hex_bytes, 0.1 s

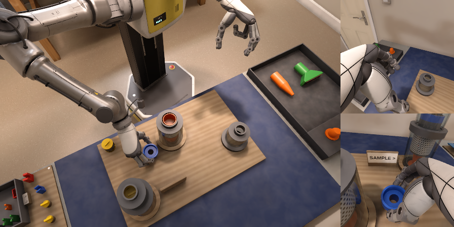R -105 775 249, 43 90 2, 4 0 -100, 51, tips 13 16 134, 26 84 135, 7 83 135, -11 44 67. L 181 511 500, -14 87 -48, -96 0 29, 71, tips 11 -7 134, 25 -95 136, 7 -95 135, -11 -43 71. Camera 1626, -3 88 47, 100 3 0

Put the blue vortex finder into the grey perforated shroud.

800800800800800800A768008008008008008008008008008008037E78008008008008008004EE800800800800800800800800800800800800
